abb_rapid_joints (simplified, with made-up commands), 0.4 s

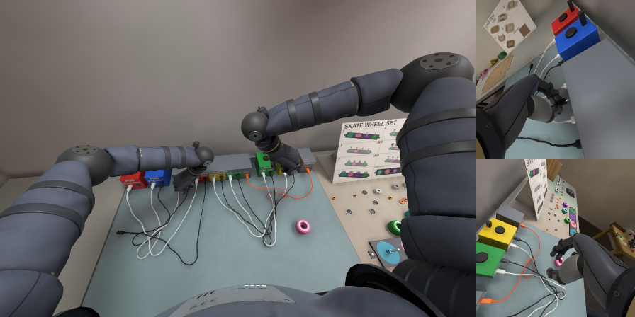R joints 107 28 -119 111 -85 103 2, 440 -200 232, 5 -2 -100, -23 -97 0, 25, tips 15 27 125, 24 67 125, 6 67 125, -10 41 66, -22 40 59. L joints 78 17 -114 77 -105 97 -13, 509 174 49, -1 0 -100, 20 -98 0, 6, tips 15 -38 123, 23 -59 125, 6 -59 125, -10 -43 56, -22 -42 51. Torso joints 773. Base. Head -7 50. Camera 127 -9 681, 64 -8 -77, -12 -99 0
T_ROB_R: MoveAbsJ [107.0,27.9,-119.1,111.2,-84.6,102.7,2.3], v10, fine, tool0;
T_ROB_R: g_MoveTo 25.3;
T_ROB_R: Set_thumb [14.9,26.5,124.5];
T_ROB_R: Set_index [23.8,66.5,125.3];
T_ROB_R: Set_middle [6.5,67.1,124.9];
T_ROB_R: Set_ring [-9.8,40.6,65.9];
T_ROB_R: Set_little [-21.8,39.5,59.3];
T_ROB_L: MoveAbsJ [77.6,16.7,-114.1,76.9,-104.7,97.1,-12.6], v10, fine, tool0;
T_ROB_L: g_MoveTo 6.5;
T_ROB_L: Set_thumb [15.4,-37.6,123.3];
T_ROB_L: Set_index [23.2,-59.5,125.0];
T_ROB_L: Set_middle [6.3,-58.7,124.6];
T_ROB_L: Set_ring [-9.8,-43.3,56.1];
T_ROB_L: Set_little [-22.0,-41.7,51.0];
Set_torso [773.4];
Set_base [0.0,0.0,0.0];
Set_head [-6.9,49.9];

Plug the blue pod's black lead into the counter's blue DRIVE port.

T_ROB_R: MoveAbsJ [107.0,27.9,-119.1,111.2,-84.6,102.7,2.2], v10, fine, tool0;
T_ROB_R: g_MoveTo 25.4;
T_ROB_R: Set_thumb [14.8,26.7,124.5];
T_ROB_R: Set_index [23.8,67.3,125.1];
T_ROB_R: Set_ring [-9.9,40.6,65.5];
T_ROB_R: Set_little [-21.6,39.5,59.3];
T_ROB_L: MoveAbsJ [77.3,14.4,-113.8,70.3,-104.2,96.7,-17.0], v80, fine, tool0;
T_ROB_L: g_MoveTo 0.0;
T_ROB_L: Set_thumb [16.4,-47.1,120.3];
T_ROB_L: Set_index [22.3,-53.4,123.1];
T_ROB_L: Set_middle [6.3,-53.2,122.6];
T_ROB_L: Set_ring [-9.9,-43.1,55.9];
T_ROB_L: Set_little [-21.3,-40.9,51.6];
